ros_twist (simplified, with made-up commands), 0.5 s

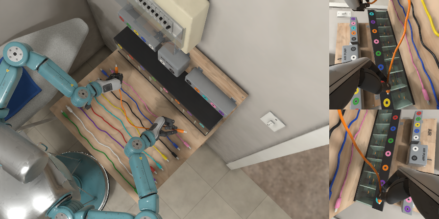R 621 -278 150, 51 -60 -62, 79 61 6, 0, tips 15 37 125, 17 53 126, 6 44 67. L 615 79 131, 59 49 -63, -69 72 -8, 0, tips 14 -38 125, 16 -55 126, 6 -44 68. Base. Camera 419 -418 1486, 17 17 -97, 71 -71 0

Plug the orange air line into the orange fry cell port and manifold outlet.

right_twist: {linear: {x: 0.025, y: 0.031, z: 0.139}, angular: {x: 0.01, y: -0.02, z: 0.65}}
right_gripper: {position: 0.000}
right_thumb: {thumb_x: 0.000, thumb_y: 0.000, thumb_z: 0.000}
right_index: {index_x: 0.000, index_y: 0.000, index_z: 0.000}
right_middle: {middle_x: 0.000, middle_y: 0.000, middle_z: 0.000}
left_twist: {linear: {x: -0.004, y: -0.212, z: 0.054}, angular: {x: -0.07, y: -0.03, z: -0.57}}
left_gripper: {position: 0.000}
left_thumb: {thumb_x: 0.000, thumb_y: 0.000, thumb_z: 0.000}
left_index: {index_x: 0.000, index_y: 0.000, index_z: 0.000}
left_middle: {middle_x: 0.000, middle_y: 0.000, middle_z: 0.000}
cmd_vel: {linear: {x: 0.000, y: 0.000}, angular: {z: 0.000}}
